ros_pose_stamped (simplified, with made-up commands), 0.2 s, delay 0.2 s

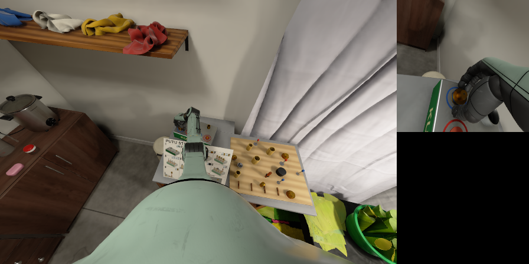R 790 106 879, 1 0 -100, 74 68 1, 45, tips 19 24 149, 30 88 150, 8 88 150, -13 48 79. Base. Camera 104 29 1727, 60 -6 -80, -7 -100 2
pose: {position: {x: 0.7900, y: 0.1058, z: 0.8787}, orientation: {x: 0.402, y: 0.916, z: 0.003, w: 0.002}}
gripper: {position: 0.0450}
thumb: {thumb_x: 0.0193, thumb_y: 0.0238, thumb_z: 0.1485}
index: {index_x: 0.0305, index_y: 0.0876, index_z: 0.1499}
middle: {middle_x: 0.0084, middle_y: 0.0882, middle_z: 0.1499}
ring: {ring_x: -0.0134, ring_y: 0.0480, ring_z: 0.0795}
base: {forward: 0.0000, left: 0.0000, turn_left: 0.000}

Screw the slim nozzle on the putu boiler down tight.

pose: {position: {x: 0.7894, y: 0.1059, z: 0.8783}, orientation: {x: 0.413, y: 0.911, z: 0.002, w: 0.000}}
gripper: {position: 0.0334}
thumb: {thumb_x: 0.0193, thumb_y: 0.0288, thumb_z: 0.1485}
index: {index_x: 0.0305, index_y: 0.0807, index_z: 0.1499}
middle: {middle_x: 0.0083, middle_y: 0.0807, middle_z: 0.1499}
ring: {ring_x: -0.0134, ring_y: 0.0481, ring_z: 0.0796}
